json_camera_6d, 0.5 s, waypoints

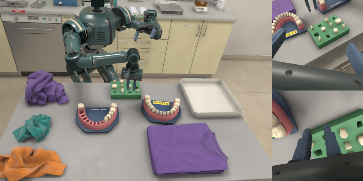R -29 -14 1218, -7 78 62, -99 -13 5, 23. L 46 -336 1381, -27 87 -41, -84 -1 54, 110. Base. Camera 870, 8 -78 -62
{"right": {"position": [-0.029, -0.014, 1.218], "rotation": [-0.116, 0.610, -0.784, -0.991, -0.127, 0.048], "gripper": 0.023}, "left": {"position": [0.046, -0.336, 1.381], "rotation": [-0.466, -0.492, -0.736, -0.842, -0.009, 0.539], "gripper": 0.110}, "base": [0.000, 0.000, 0.000]}

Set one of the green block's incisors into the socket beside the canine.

{"right": {"position": [0.011, -0.031, 1.287], "rotation": [0.090, 0.631, -0.771, -0.994, 0.009, -0.109], "gripper": 0.023}, "left": {"position": [0.046, -0.336, 1.381], "rotation": [-0.466, -0.492, -0.735, -0.842, -0.009, 0.539], "gripper": 0.110}, "base": [0.000, 0.000, 0.001]}
